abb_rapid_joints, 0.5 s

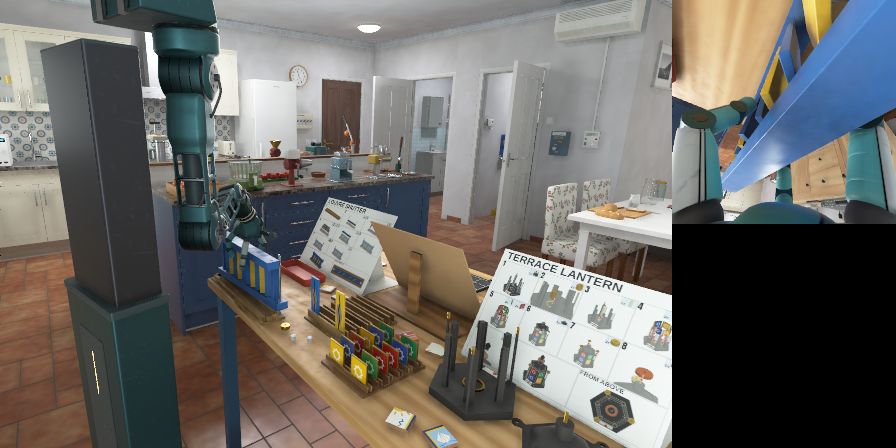R joints -38 -5 111 -20 -72 -125, 358 211 139, 0 27 -96, -98 19 6, 74, tips 0 -45 153, 39 22 153, -39 23 153. Torso joints 837. Base. Camera -419 -825 589, 75 62 -25, 64 -77 2
MoveAbsJ [-37.8,-5.1,110.9,-19.7,-71.8,-124.6], vmax, fine, tool0;
g_MoveTo 73.8;
Set_thumb [0.0,-45.3,153.0];
Set_index [39.0,22.5,152.6];
Set_middle [-39.2,22.6,152.8];
Set_torso [836.7];
Set_base [0.0,0.0,0.0];

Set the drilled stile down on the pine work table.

MoveAbsJ [-43.3,-0.6,112.0,-27.3,-83.2,-124.9], vmax, fine, tool0;
g_MoveTo 74.3;
Set_thumb [0.0,-45.6,153.0];
Set_index [39.3,22.8,152.7];
Set_middle [-39.5,22.9,152.9];
Set_base [0.1,0.0,0.0];
